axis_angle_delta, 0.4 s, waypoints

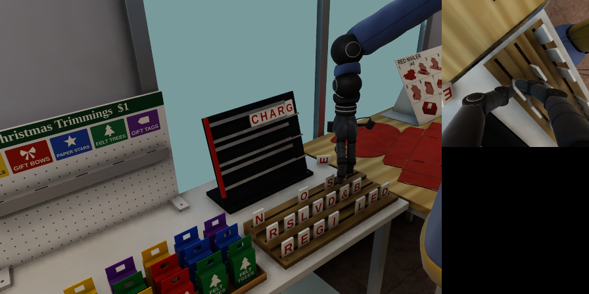R 555 -391 63, -6 8 -99, -63 77 10, 23, tips 0 -10 175, 15 8 176, -15 63 178. Camera 78 490 627, 69 -58 -43, -67 -74 -9

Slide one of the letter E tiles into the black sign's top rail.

position: 0.1 0.0 -0.1; gripper: 3.6; thumb: 0.0 -0.5 0.1; index: 0.0 1.6 0.1; middle: 0.0 0.0 0.0
